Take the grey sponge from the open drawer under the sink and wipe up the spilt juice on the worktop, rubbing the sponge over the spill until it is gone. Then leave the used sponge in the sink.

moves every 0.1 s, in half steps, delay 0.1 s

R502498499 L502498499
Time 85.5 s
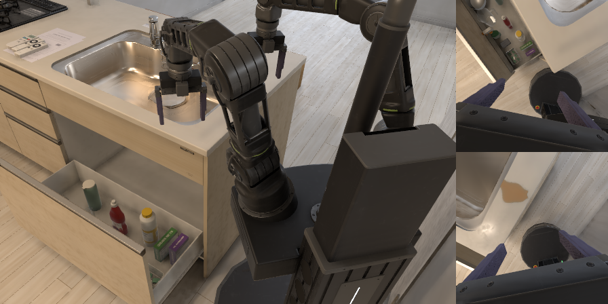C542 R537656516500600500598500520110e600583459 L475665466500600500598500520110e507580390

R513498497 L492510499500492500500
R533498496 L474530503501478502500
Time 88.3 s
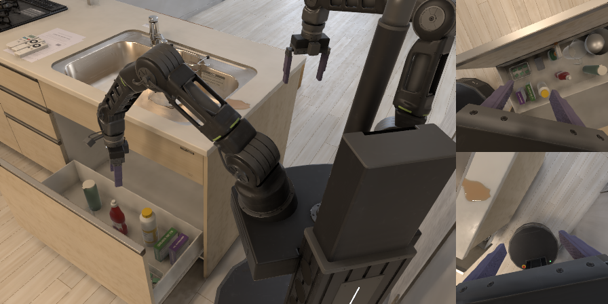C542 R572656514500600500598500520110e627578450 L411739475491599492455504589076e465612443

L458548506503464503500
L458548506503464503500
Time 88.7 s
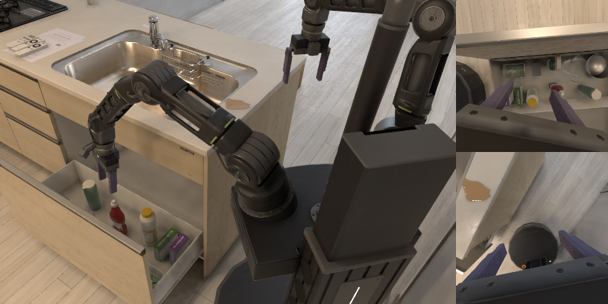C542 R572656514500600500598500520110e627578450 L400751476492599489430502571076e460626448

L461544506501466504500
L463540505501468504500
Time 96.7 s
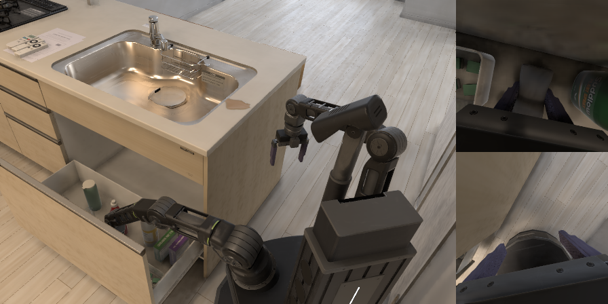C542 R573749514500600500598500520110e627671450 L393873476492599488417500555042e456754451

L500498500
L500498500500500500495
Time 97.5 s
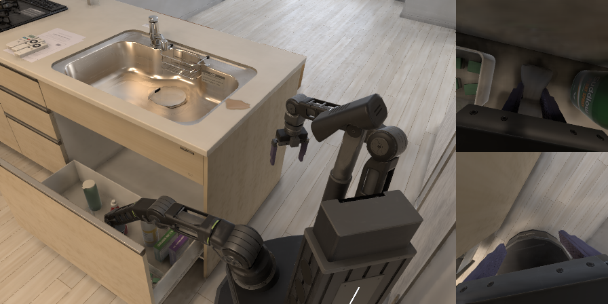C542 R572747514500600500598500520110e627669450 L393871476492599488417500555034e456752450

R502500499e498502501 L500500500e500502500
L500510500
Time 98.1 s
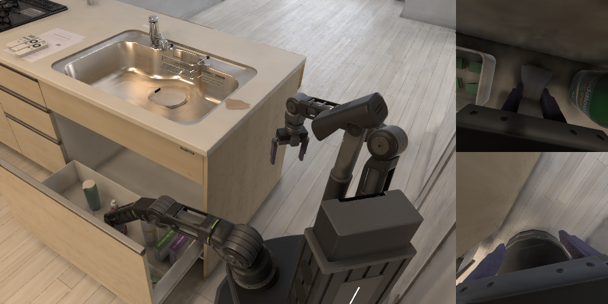C542 R572747514500600500598500520110e627670450 L393872477492599488417500555036e456753450

L502498499500500500490
L500498500500500500490
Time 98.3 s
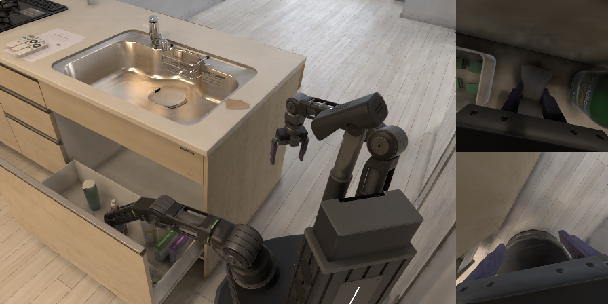C542 R572747514500600500598500520110e627670450 L393872476492599488417500555030e456753450

L500498500500500500494
hold
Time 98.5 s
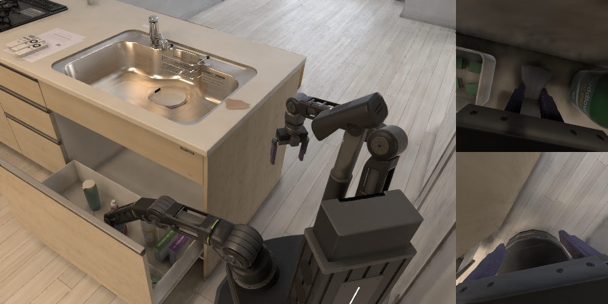C542 R572747514500600500598500520110e627670450 L393872477492599488417500555031e456753450

hold
hold
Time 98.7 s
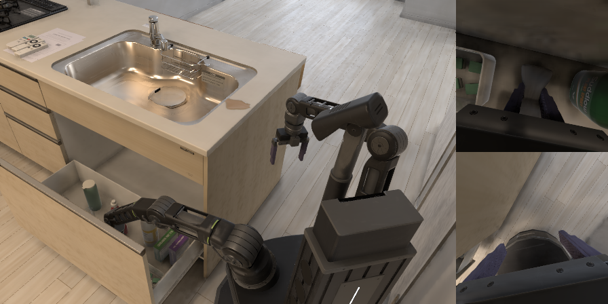C542 R572747514500600500598500520110e627670450 L393872476492599488417500555031e456753450

hold
L500498500501500502509
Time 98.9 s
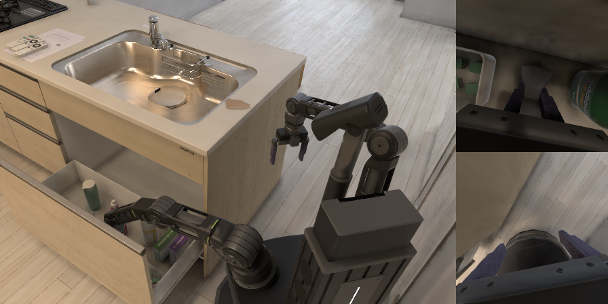C542 R572747514500600500598500520110e627670450 L393872476492599488417500555031e456753450

hold
R502496499 L500494500500500500506
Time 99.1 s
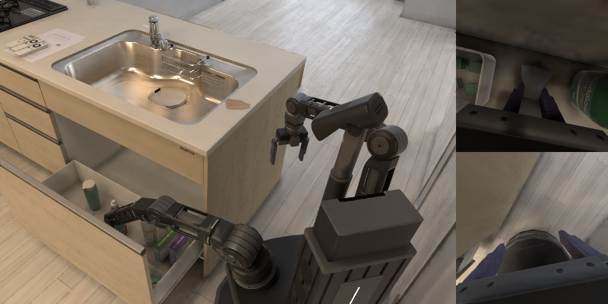C542 R572747514500600500598500520110e627670450 L393872476492599489417500555033e456752450

R502490499e498490501 L500486500e500492500
R502480499e498480501 L500478500e500482500
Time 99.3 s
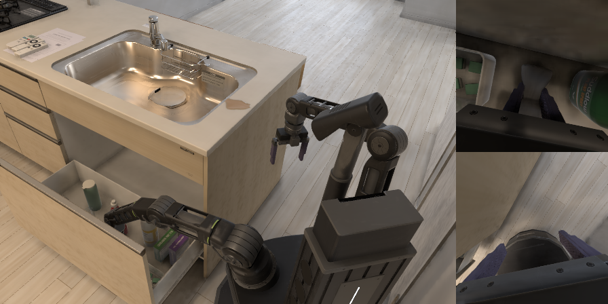C542 R572746514500600500598500520110e627669450 L393871476492599488417500555033e456752450

R502474499e498472501 L500470500e500474500
R502466499e498466501 L502466499e500468500
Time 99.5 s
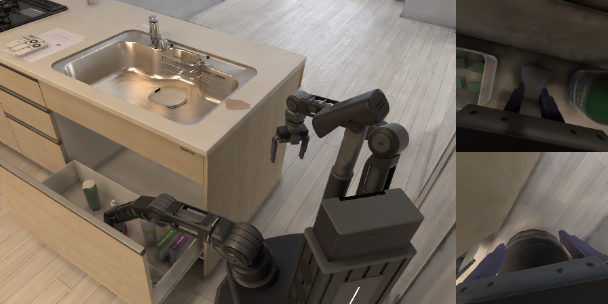C542 R572743514500600500598500520110e627666450 L393867476492599488417500555032e456749450

R502458499e498460501 L502456499e500460500
R502452499e500458500 L500450500e500452500
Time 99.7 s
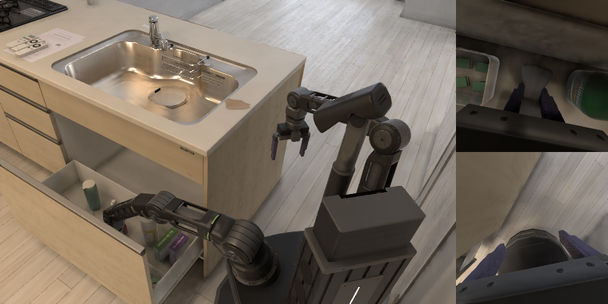C542 R572738514500600500598500520110e627662450 L393862476492599488417500555032e456744450

R502448499e500458500 L500446500e500450500
R502452499e500458500 L502450499e500454500
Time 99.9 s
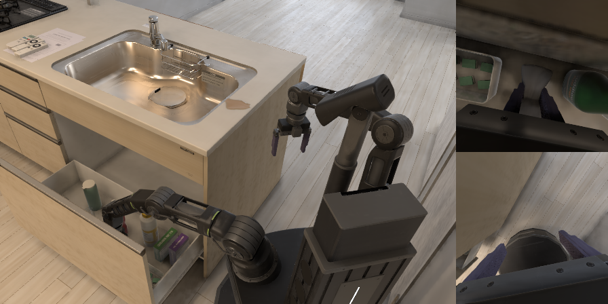C542 R572733514500600500598500520110e628657450 L393857476492599488417500555032e456738450

R502456499e498458501 L502454499e501456502
R502458499e498458501 L502456499e501460502
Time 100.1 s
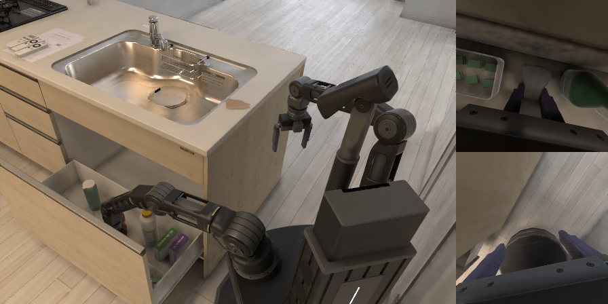C542 R572728514500600500598500520110e628652450 L393853476492599488417500555032e456733451

R502458499e498458501 L500456500e500460500
R502458499e498458501 L500456500e500460500
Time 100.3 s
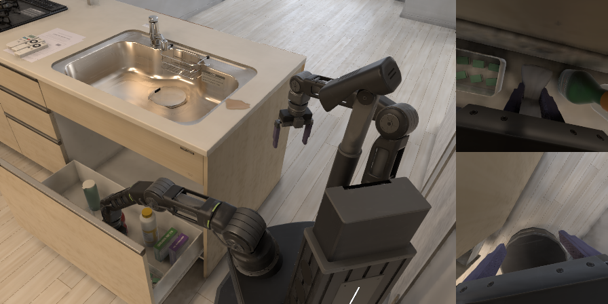C542 R572723514500600500598500520110e628648450 L393847476492599488417500555032e456728451

R502456499e500458500 L502456499e500458500
R504458499e500458500 L502456499e500460500
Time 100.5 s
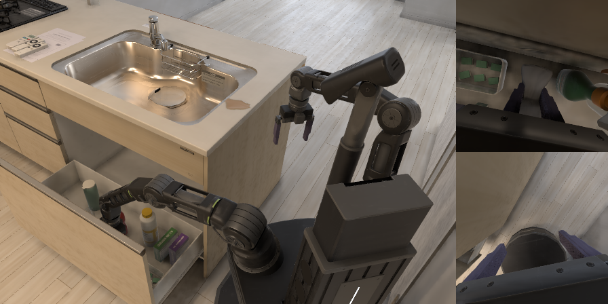C542 R572719514500600500598500520110e628643450 L393843476492599488417500555032e456724451

R504458499e499458498 L500456500e500460500
R502458499e497458500 L500458500e500462500
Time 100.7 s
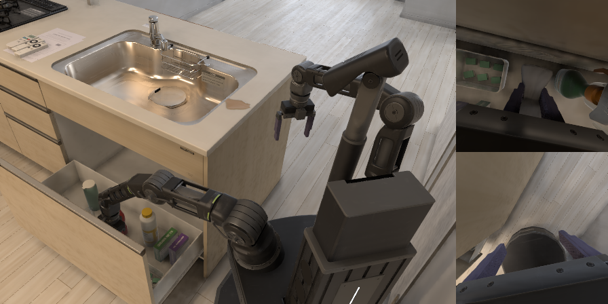C542 R573714514500600500598500520110e628638450 L393839476492599488417500555032e456719451

R502456499e498458501 L502456499e500460500
R502460499e498458501 L502456499e500460500
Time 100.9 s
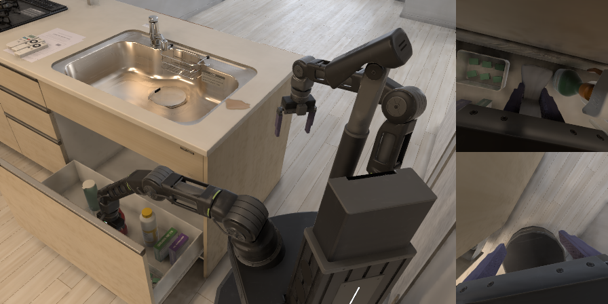C542 R573710514500600500598500520110e628634450 L393834476492599488417500555032e456715451

R502458499e498458501 L500454500e500458500
R502458499e498458501 L502458499e500462500
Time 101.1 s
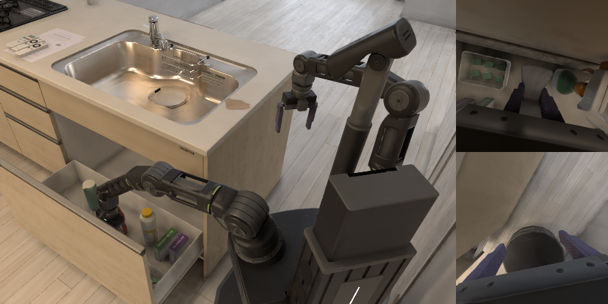C542 R572704514500600500598500520110e627629450 L393828476492599488417500555032e456710451

R502456499e500458500 L502456499e500460500
R502456499e500458500 L502454499e500458500
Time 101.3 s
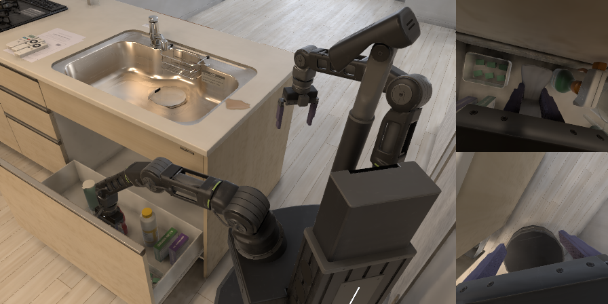C542 R572701514500600500598500520110e628624450 L393825476492599488417500555032e456705451

R502456499e500458500 L501454502e500458500
R503458497e498458501 L501456502e500460500
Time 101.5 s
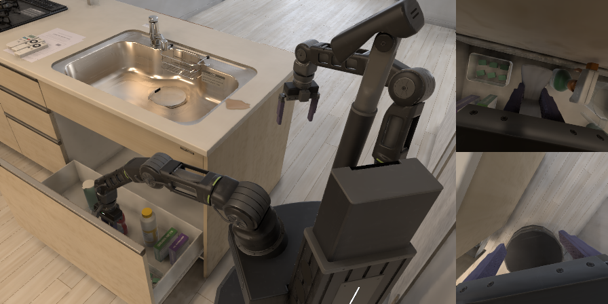C542 R572696514500600500598500520110e628620450 L393820477492599488417500555032e456700451

R503458497e498458501 L502458499e500462500
R502456499e498458501 L502456499e500458500
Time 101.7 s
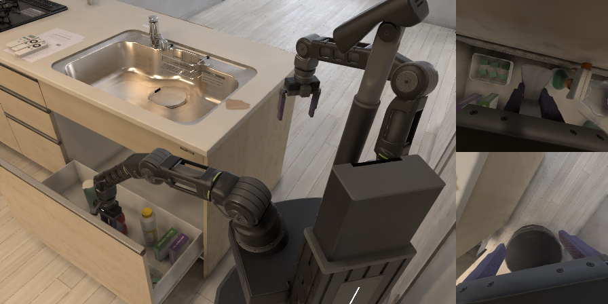C542 R572691514500600500598500520110e628615450 L393815477492599488417500555032e456696451

R502458499e498458501 L502456499e500460500
R502458499e498458501 L500454500e500458500
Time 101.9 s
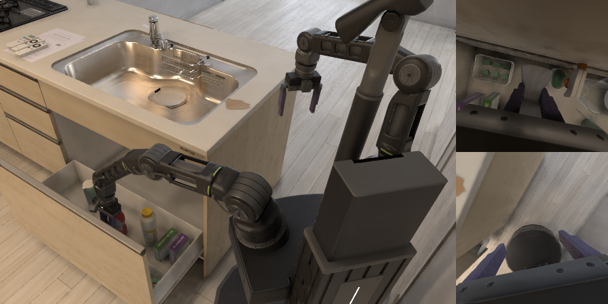C542 R572686514500600500598500520110e628610450 L393811477492599488417500555032e456691451

R502460499e498458501 L500456500e500462500
R502458499e498458501 L502456499e500460500
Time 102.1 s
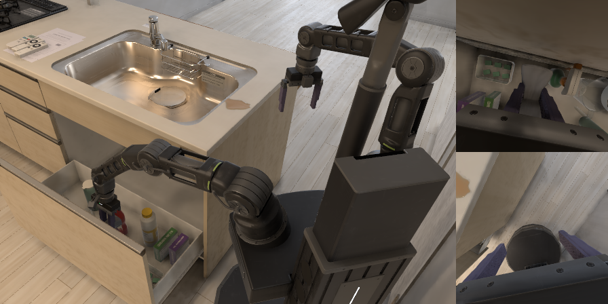C542 R572681514500600500598500520110e628606450 L393805477492599488417500555032e456687451

R503458497e500458500 L502458499e500460500
R504460499e500458500 L502460499e500464500
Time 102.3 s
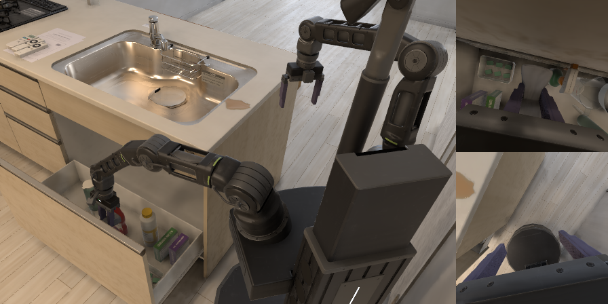C542 R572677514500600500598500520110e628601450 L393802477492599488417500555032e456682450

R503466500e498458501 L502466499e502470499
R502476499e496468501 L502474499e500478500
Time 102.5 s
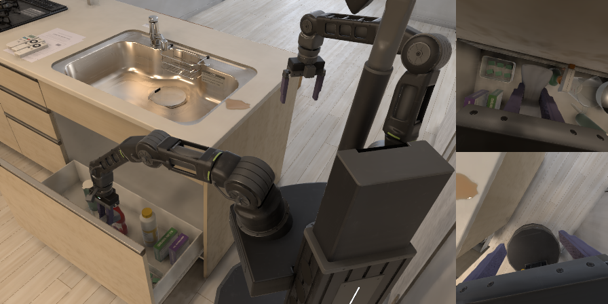C542 R573674514500600500598500520110e628596450 L393798476492599488417500555032e456679450

R502484499e497480500 L500482500
L500490500
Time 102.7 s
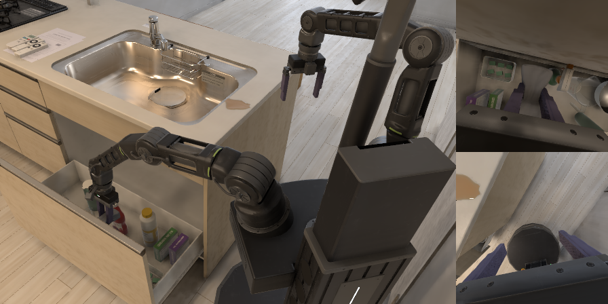C542 R572672514500600500598500520110e627594450 L393796477492599488417500555032e456677450

L502494499
hold
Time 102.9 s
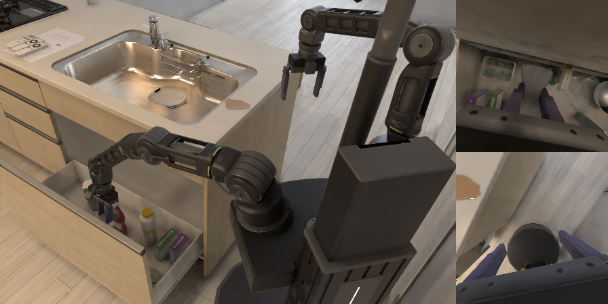C542 R572672514500600500598500520110e627594450 L393796476492599488417500555032e456677450

hold
hold
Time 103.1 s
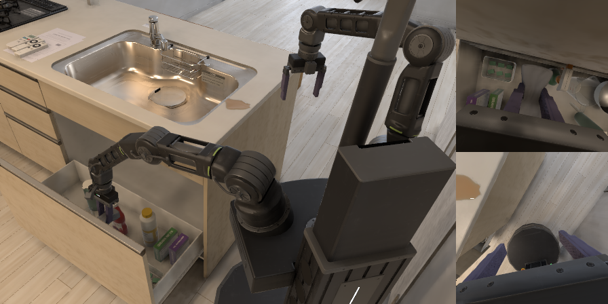C542 R572672514500600500598500520110e627594450 L393796476492599488417500555032e456677450

L509458498500506500500
L515420496500512500500
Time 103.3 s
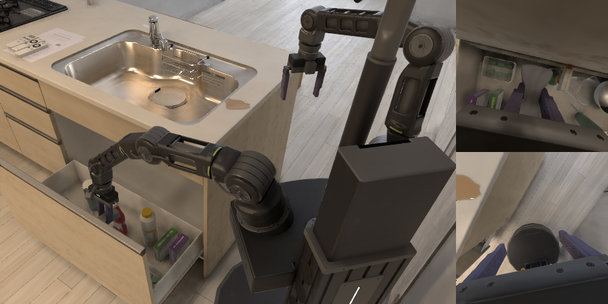C542 R572672514500600500598500520110e627594450 L393793476492599488418500557032e456672451

L516396495500514500500
L519392492499514498500
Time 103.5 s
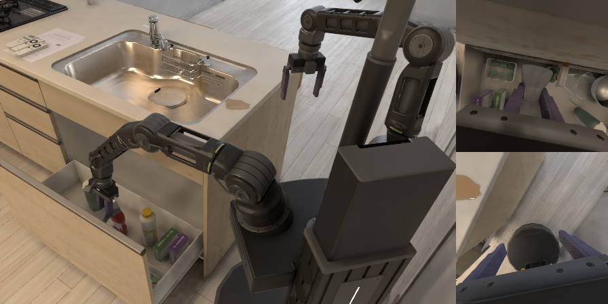C542 R573672514500600500598500520110e627594450 L395782476491599489421499561032e456659450

L519388492499516498500
L521388494499516498500
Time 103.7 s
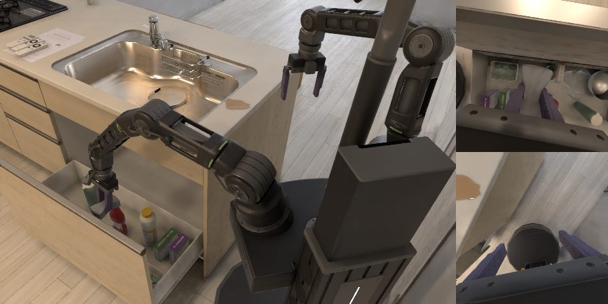C542 R573672514500600500598500520110e627594450 L397771475490599490425499566032e458647449

L521388494499516498500
L519388492499516498500
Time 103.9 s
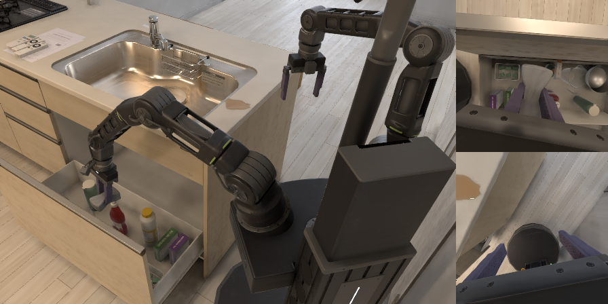C542 R572672514500600500598500520110e627594450 L399758475490599491429499570032e461637446

L519388492499516498500
L519388492499516498500
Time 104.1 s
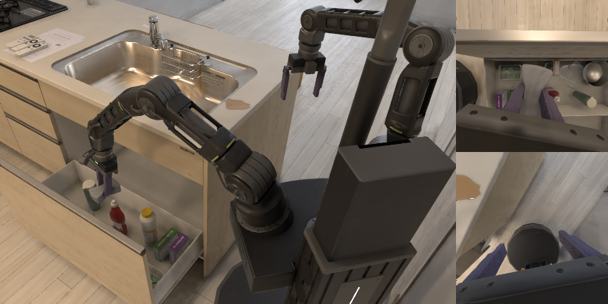C542 R572672514500600500598500520110e627594450 L401747474489599491433499575032e465628443

L519390492499516498500
L521390494500516500500
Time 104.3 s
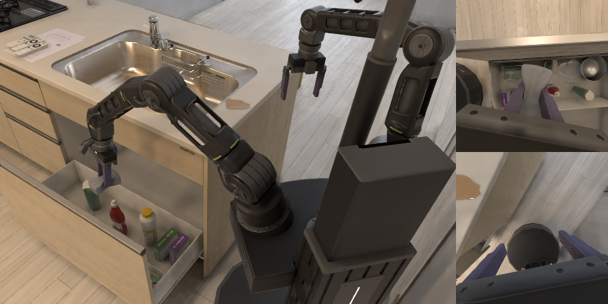C542 R572672514500600500598500520110e627594450 L403735474489599492438499579032e469620439

L521388494498516501500
L523388494497516500500
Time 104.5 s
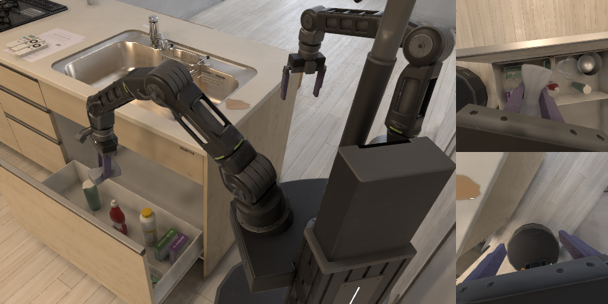C542 R572672514500600500598500520110e627594450 L405723473487599493443499582032e473614434

L530392499499516498500
L541396506499518498500
